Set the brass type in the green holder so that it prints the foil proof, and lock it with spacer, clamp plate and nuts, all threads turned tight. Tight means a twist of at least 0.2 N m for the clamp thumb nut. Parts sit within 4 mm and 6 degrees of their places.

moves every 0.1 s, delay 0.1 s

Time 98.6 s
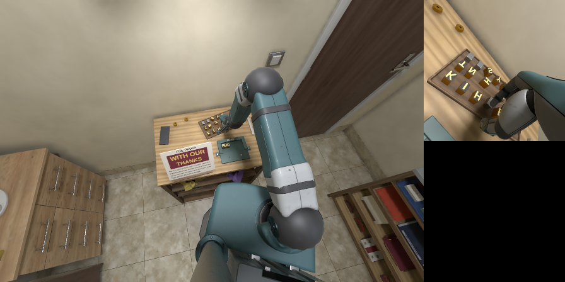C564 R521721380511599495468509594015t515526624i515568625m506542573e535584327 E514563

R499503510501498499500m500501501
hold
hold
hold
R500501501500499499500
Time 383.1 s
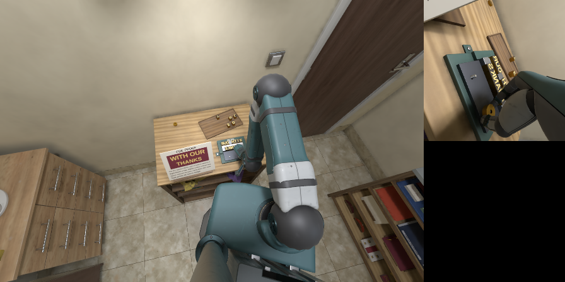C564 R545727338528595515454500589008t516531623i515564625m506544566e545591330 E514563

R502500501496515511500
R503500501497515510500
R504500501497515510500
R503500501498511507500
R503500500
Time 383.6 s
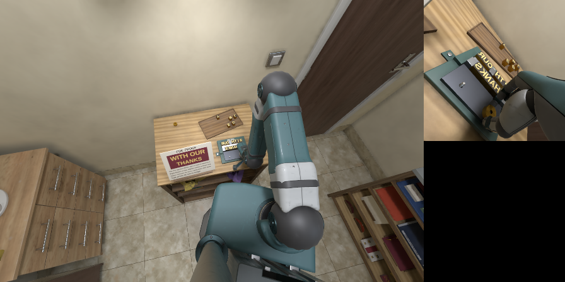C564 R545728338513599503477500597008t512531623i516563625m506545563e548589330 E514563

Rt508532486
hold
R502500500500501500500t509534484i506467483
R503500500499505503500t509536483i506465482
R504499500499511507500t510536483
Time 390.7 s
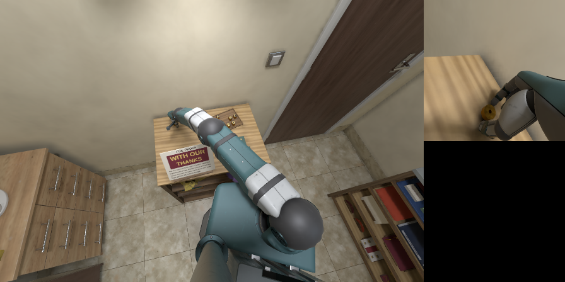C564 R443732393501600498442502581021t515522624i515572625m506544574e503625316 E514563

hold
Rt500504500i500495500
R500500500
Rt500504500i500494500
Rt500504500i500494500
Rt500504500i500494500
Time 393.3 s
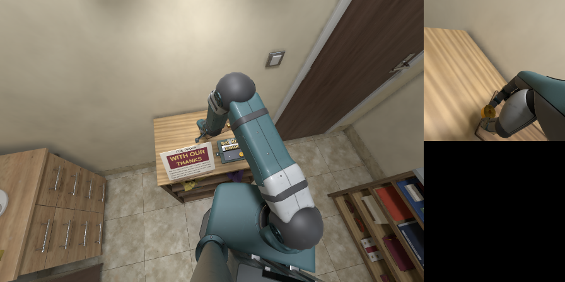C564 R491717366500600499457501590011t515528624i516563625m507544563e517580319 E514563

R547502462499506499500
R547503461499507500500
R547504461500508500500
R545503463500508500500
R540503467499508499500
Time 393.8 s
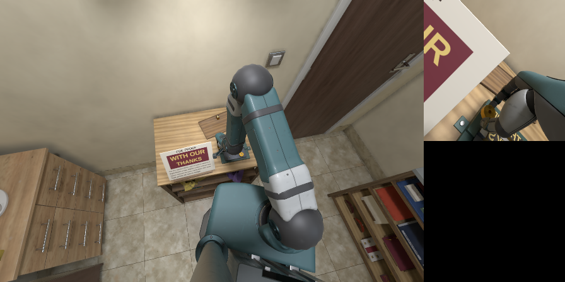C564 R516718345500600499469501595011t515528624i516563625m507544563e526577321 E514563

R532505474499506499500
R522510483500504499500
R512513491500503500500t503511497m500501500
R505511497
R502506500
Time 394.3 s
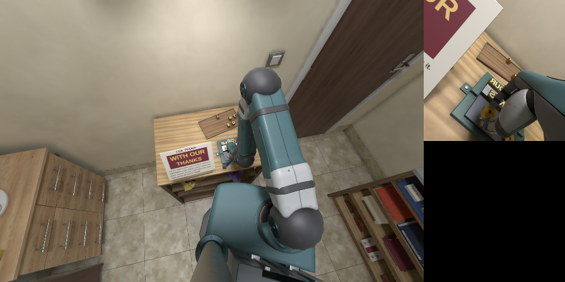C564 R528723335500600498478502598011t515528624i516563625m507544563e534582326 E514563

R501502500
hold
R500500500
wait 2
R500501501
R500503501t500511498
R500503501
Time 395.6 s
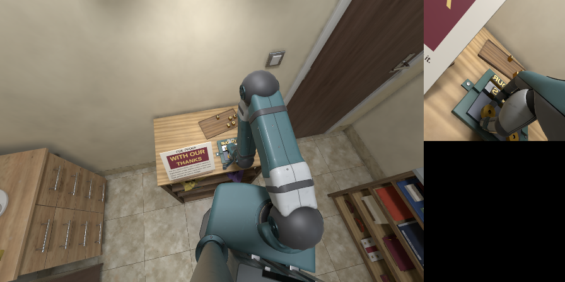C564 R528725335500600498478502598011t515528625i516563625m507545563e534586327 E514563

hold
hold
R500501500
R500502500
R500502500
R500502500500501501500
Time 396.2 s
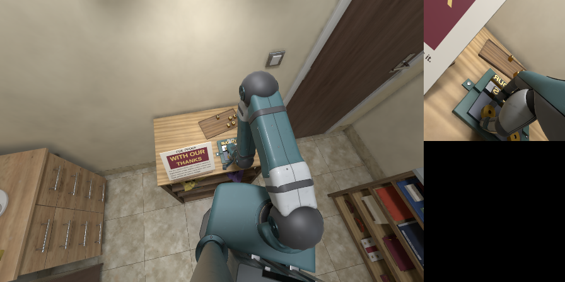C564 R528726335500600498478502598011t515528625i516563626m507545563e534587327 E514563

R501501500499506504500
R502501500499512508500
R502501500499516510500
R502501500499515510500
R502501500500510506500t504511497i501490497
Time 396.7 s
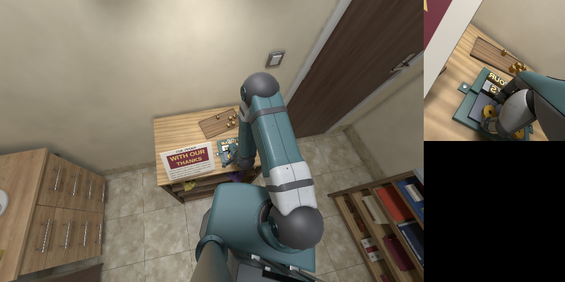C564 R528726335488599498495502600011t514528624i516563625m507545563e535588328 E514563

R501501500500504503500
hold
hold
Rt502508498i501493498
Rt500503499i500497499
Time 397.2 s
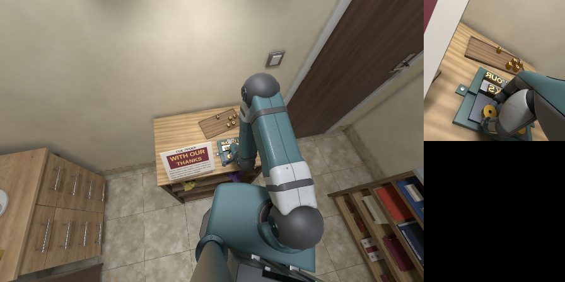C564 R528727335484599498501502600012t514528624i515564625m507545563e536589328 E514563

Rt500499500i500501500
Rt500498500i500502500
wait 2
R499500500500498499500
R491499499500491495500
R483499497501483492500
R485499493502480490500t500501500
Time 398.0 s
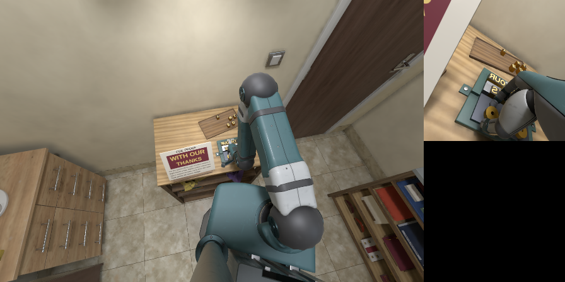C564 R527727335487599498496502600015t514526624i515566625m507545563e534589328 E514563

R494499491502483490500i500501500m500499505
R509499495501493494500m500500506
R520500499500503498500t501501500m500497506
R524501497500507500500m500499505
R523501494499507500500i500495499m500500505
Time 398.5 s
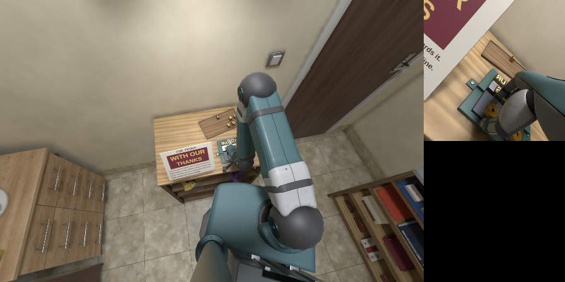C564 R529726333500600499478501598015t515527624i515572626m507543569e533587327 E514563

R512500507i500492499
R498500522500501500500i500492499
R479500516500495500500i500498500
R468500498500490500500i500501500
R477500486500492500500
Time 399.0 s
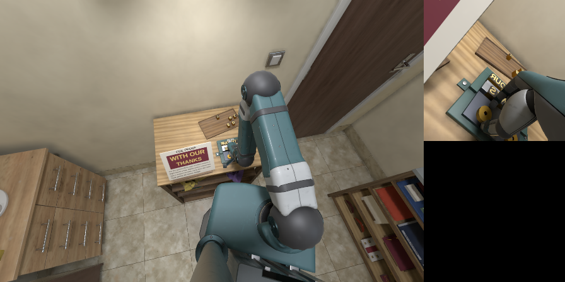C564 R527727337501600498477502597017t510523625i515565625m507544573e535587327 E514563

R493500484t506506500
R510500491500503500500t502503500m500500501
R521500498500506501500t500501500
R524500497500507500500
R523501494499507500500
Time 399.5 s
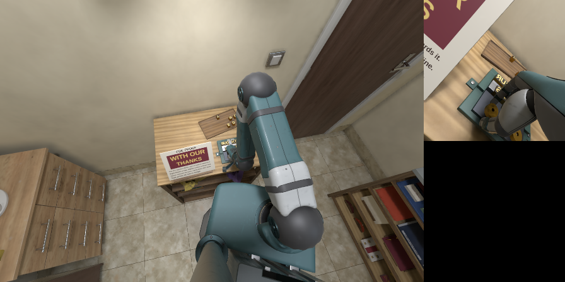C564 R529726333500600499478501598015t516528625i515572626m507544574e533588327 E514563

R512501507i500492499
R497500522500500500500i501492499
R479500516500494500500i500498500
R468500499500490500500
R477500487500492500500i500501500
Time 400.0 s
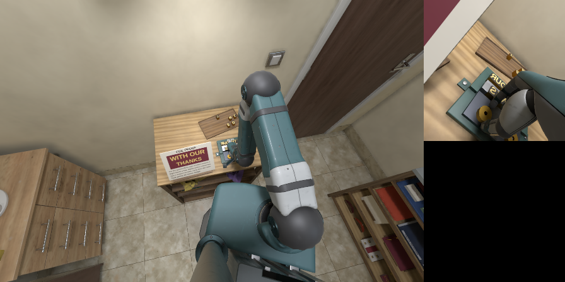C564 R527727337501600498477502597017t510523625i515565625m507544574e535587327 E514563

R494500484t506506499
R511500490500503500500
R520500498500506501500t501501500
R523500497500507500500t499500500
R523500494500507500500
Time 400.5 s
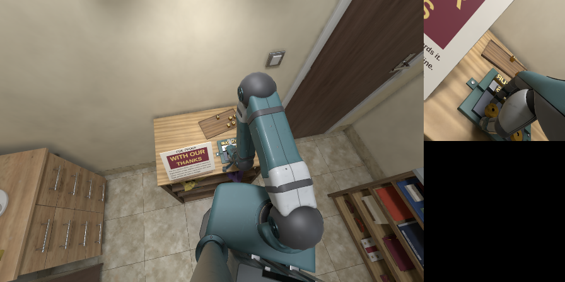C564 R529727333500600498478502598015t516528624i516571626m507544574e533588327 E514563

R513500506i499492499
R498500522500500500500i500492499
R479500517500494500500i500498499
R467500499500490500500
R476500486500492500500t504501500i500502500
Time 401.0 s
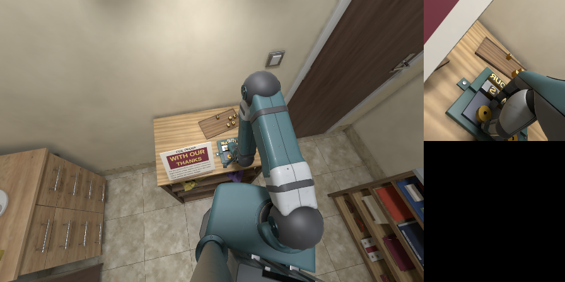C564 R527727337501600498477502597016t509523624i515565625m507544574e535587327 E514563

R493500484t507506500
R511501490500503500500t503503500
R521500498500506500500t501501500
R523500497500507500500t499500500
R522500494499507500500i500495500
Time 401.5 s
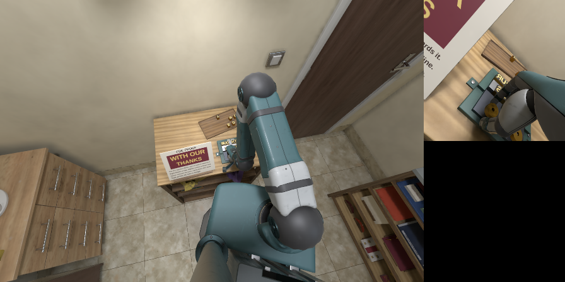C564 R529727333501600499478501598016t516527624i515572626m507544574e533588327 E514563

R512500507i500492499
R498500522500500500500i501491499
R479500516500494500500i500497499
R468500499500490500500i500501500
R477500487500492500500
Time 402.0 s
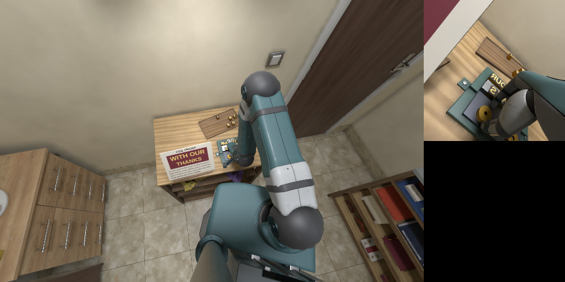C564 R527727337501600498477502597017t510523625i515564625m507544574e535587327 E514563

R494500484t506506499
R510500490500503501500
R520500498500506501500t501501500
R523500497500507500500
R523501494500507500500
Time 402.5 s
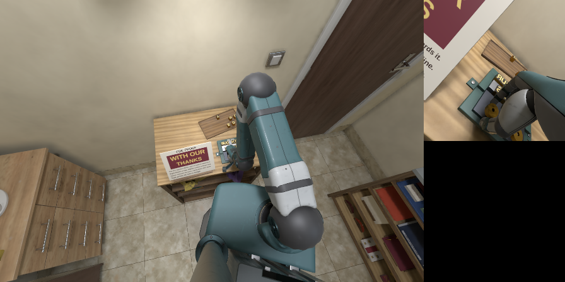C564 R529727333500600498478502598015t516527624i515572626m507544574e533588327 E514563

R513501507t499500500i500492499
R498500522500500500500i500492499
R479500516500494500500i500497500
R467500499500490500500i500501500
R477499487500492500500t504502500i500501500
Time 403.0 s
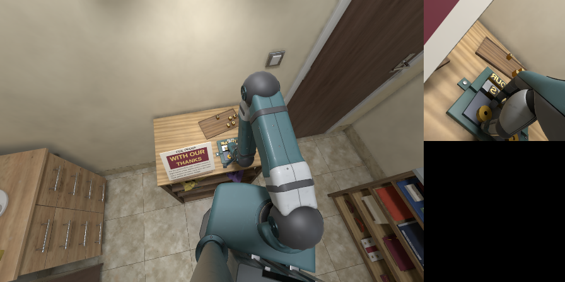C564 R527727337500600498478502597017t509523625i515565625m507544574e535587327 E514563

R494500484t506506500i500501500
R511500490500502500500
R520500498500506500500t500501500
R523500497500508500500
R523501494499507500500
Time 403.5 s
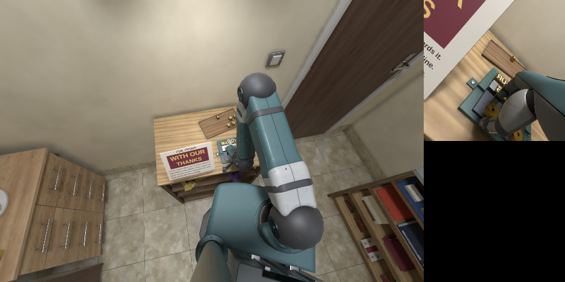C564 R529727333500600499478501598015t516528625i515571626m507544574e533588327 E514563

R512500507i500492499
R498500522500500500500i501492499
R479500516500495500500i500498500
R468500500500490500500
R475500494500492500500i500501500
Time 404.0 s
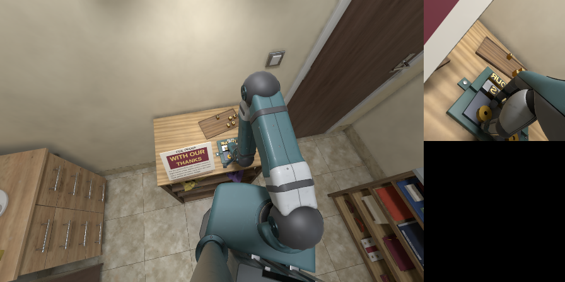C564 R527727337501600498478502597017t509523625i515565626m507544574e535587327 E514563

R488500498t507506499i500501500
Rt503505499
Rt501501500
R500500498
R501500491t499499500
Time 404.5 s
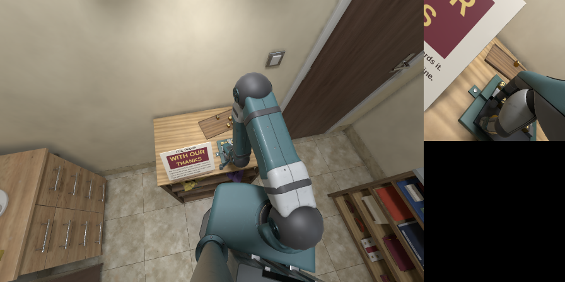C564 R523727336501600498473502596012t516528624i515566626m507544574e529587326 E514563

R505500486
R513500491500503500500
R521500498500506500500
R524500497500508500500
R524500494500507500500
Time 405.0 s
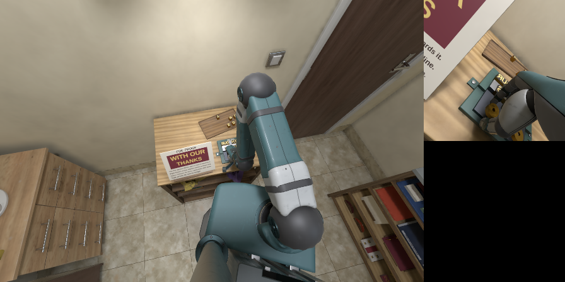C564 R529727333500600498478502598016t515527624i515572627m507544574e533588327 E514563

R513500507i500491498
R497500523500500500500i501491498
R478500517500494500500i500498499
R468500499500490500500i500501500
R477500486500492500500
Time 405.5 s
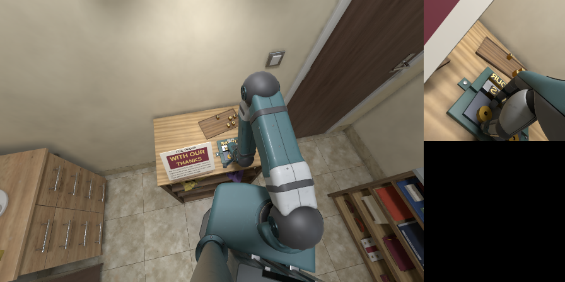C564 R527727337501600498477502597017t510522624i515565625m507544574e535587327 E514563

R494500484t506507500
R511500491500503500500t502503500
R521500498500507501500
R523500497500507500500
R522500493500506500500
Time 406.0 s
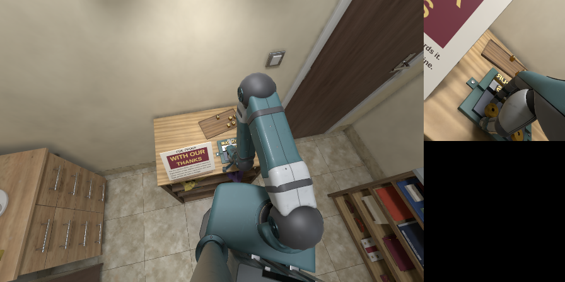C564 R528727333500600499477501597015t516528624i515571626m507544574e533588327 E514563

R512500507500504500500i500492499
R498500522499501500500i500492499
R479500516499494500500i500497500
R468500499500490500500i500500501
R477500487501492500500
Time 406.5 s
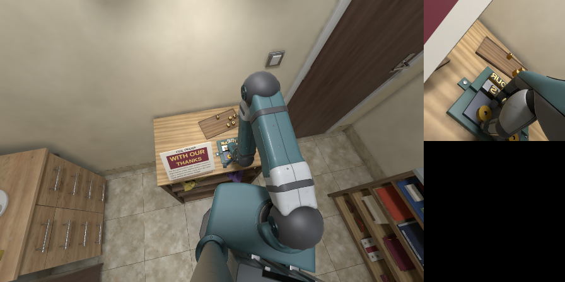C564 R527727337500600497478503597017t510523625i515565625m507544574e535587327 E514563

R493500484t505506499i500501500
R510500490500502500500
R521500498500506500500t500501500
R524500497500508500500
R523500494499507500500
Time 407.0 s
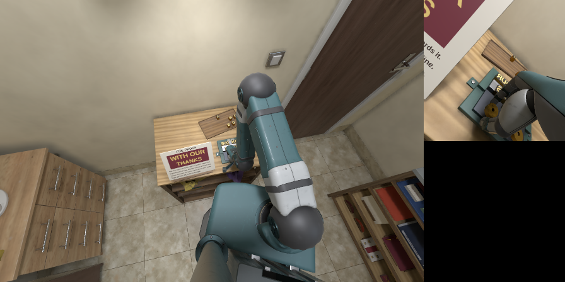C564 R529727333500600499478501598015t516528624i515572626m507544574e533588327 E514563

R512500507i500492499
R497500522500500500500i501492499
R479500516500494500500i500498500
R468500499500490500500i500501500
R477500487500492500500
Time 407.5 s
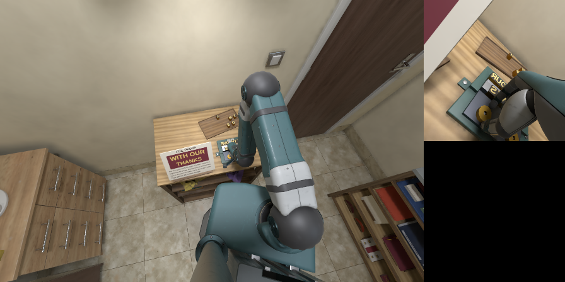C564 R527727337501600498477502597016t510523625i515565625m507544574e535587327 E514563

R493500484t506506499
R510500490500503501500
R520500498500506501500t501501500
R524500497500507500500t499499500
R523500494500507500500t499499500i500495499
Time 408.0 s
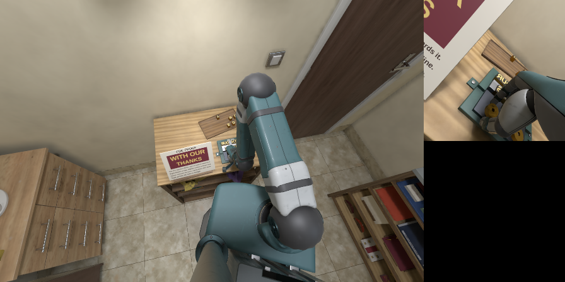C564 R529727333500600499478501598015t516528624i515572626m507544574e533588327 E514563

R513500507i500492499
R498500522500500500500i501492499
R479500516500494500500i500498500
R467500499500490500500i500501500
R477500487500492500500
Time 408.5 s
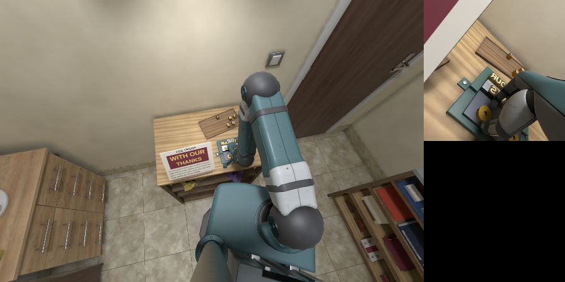C564 R527727337500600498478502597017t510523624i515565625m507544574e535588328 E514563

R493500484t506506500
R510500490500503500500t502503500
R520500498500506500500
R524500497500507500500
R523500494499507500500
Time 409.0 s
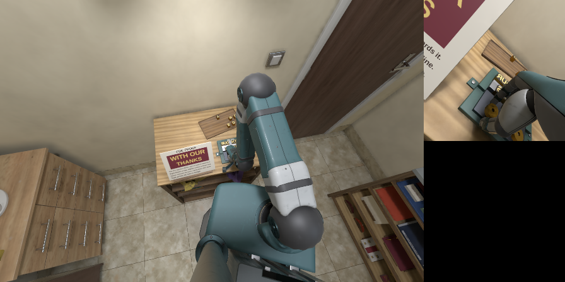C564 R529727333500600499478501598015t516527624i515572626m507544574e533588327 E514563

R513500506i500492499
R498500520500500500500i500491499
R479500515500494500500i500497500
R468500500500490500500i500501500
R476499489500492500500t503501500
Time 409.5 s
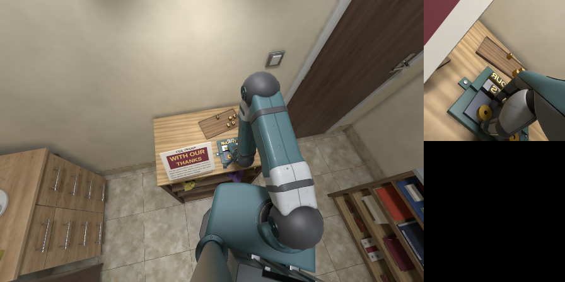C564 R527727336500600498478502597016t510524625i515565625m507544574e535588328 E514563

R493500487t506506500
R510501492500503500500t502502500
R520500498500506501500t500501500
R523499498500507500500
R522500496500507500500
